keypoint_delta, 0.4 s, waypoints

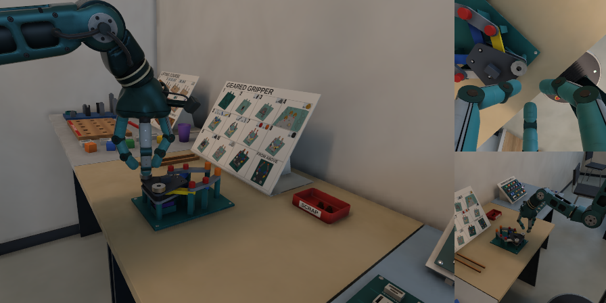R -144 187 473, 0 100 0, -66 0 -75, 28, tips 0 -22 152, 19 11 152, -20 11 152. Base. Camera 318, 2 31 95, 100 -7 0

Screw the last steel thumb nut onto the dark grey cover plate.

R474479481498499505499499493t500498500i501500500m499501500 B500500500
